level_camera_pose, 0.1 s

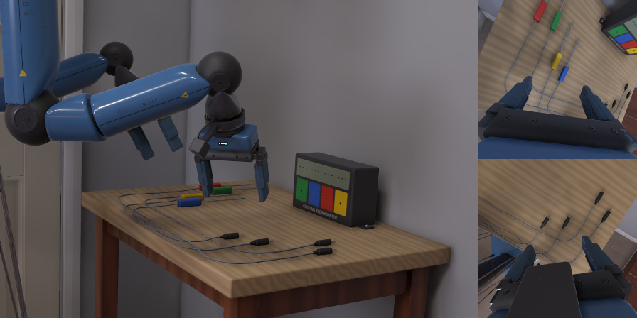R 6 273 1316, 16 93 32, 94 -4 -33, 94. L -162 261 1672, 47 88 3, 66 -33 -67, 94. Base. Camera 384, 1 16 99, 100 -5 0
R502568579516593532594496467094 L459565668547588503566467433094 B500500500

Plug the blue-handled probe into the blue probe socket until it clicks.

R501569584529589536582497443094
